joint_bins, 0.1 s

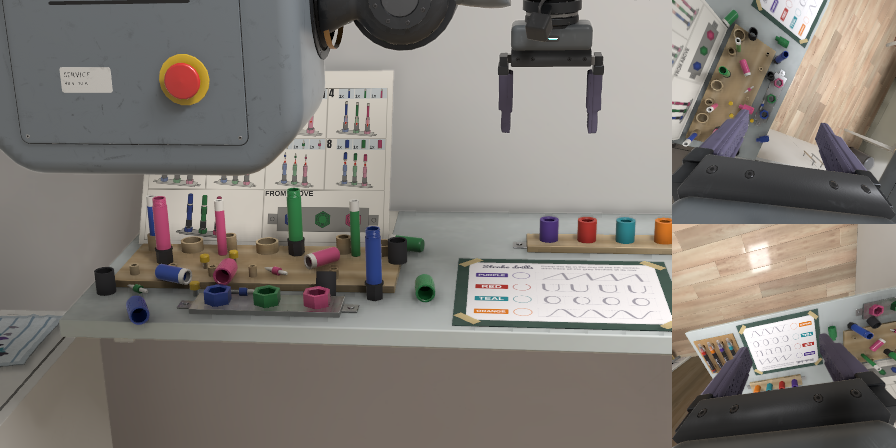R joints 0 114 6 137 -76 20 141, 307 -392 292, 0 0 -100, 0 100 0, 94. L joints 124 28 -111 107 -56 42 -71, 421 35 358, -21 -33 -92, -90 -29 31, 94. Torso joints 607. Base. Camera -1018 -364 621, 93 17 -33, 17 -98 -4

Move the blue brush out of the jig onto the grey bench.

128 128 128 128 128 128 128 255 122 135 125 125 129 128 155 255 128 128 128 128
